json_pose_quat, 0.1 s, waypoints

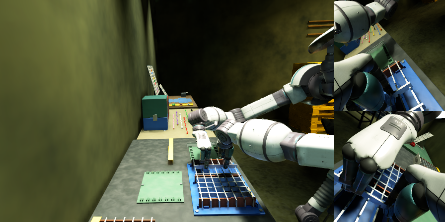R 724 72 68, 0 7 -100, 0 100 7, 0, tips 21 49 152, 25 66 154, 9 56 79. L 625 72 68, 1 -7 -100, 1 100 -7, 0, tips 22 -50 152, 25 -67 155, 9 -55 79. Base. Camera 869 1078 558, 3 -98 -20, -100 -3 -4
{"right": {"position": [0.724, 0.072, 0.068], "rotation": [0.002, 0.002, 0.999, 0.035], "gripper": 0.000, "thumb": [0.021, 0.049, 0.152], "index": [0.025, 0.066, 0.154], "middle": [0.009, 0.056, 0.079]}, "left": {"position": [0.625, 0.072, 0.068], "rotation": [0.003, 0.005, 0.999, -0.037], "gripper": 0.000, "thumb": [0.022, -0.050, 0.152], "index": [0.025, -0.067, 0.155], "middle": [0.009, -0.055, 0.079]}, "base": [0.000, 0.000, 0.000]}

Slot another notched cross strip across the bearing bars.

{"right": {"position": [0.723, 0.072, 0.062], "rotation": [0.004, -0.002, 0.999, 0.036], "gripper": 0.001, "thumb": [0.026, 0.083, 0.136], "index": [0.032, 0.032, 0.136], "middle": [0.009, 0.055, 0.079]}, "left": {"position": [0.624, 0.073, 0.060], "rotation": [0.003, 0.004, 0.999, -0.037], "thumb": [0.027, -0.084, 0.136], "index": [0.032, -0.033, 0.136]}, "base": [0.000, 0.001, 0.001]}
